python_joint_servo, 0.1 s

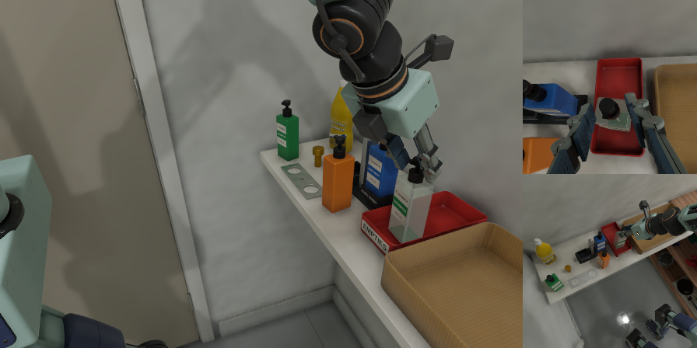R joints 28 34 23 115 50 -2 -70, 622 -52 156, 57 7 -82, 11 -99 0, 42. Torso joints 352. Camera 213 -367 421, 36 79 -50, 89 -44 -6
arm.servo_j([0.490, 0.595, 0.395, 2.014, 0.874, -0.032, -1.220])
arm.gripper.move(0.042)
torso.move(0.352)

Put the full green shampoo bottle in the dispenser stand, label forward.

arm.servo_j([0.448, 0.496, 0.339, 2.062, 0.887, 0.026, -1.196])
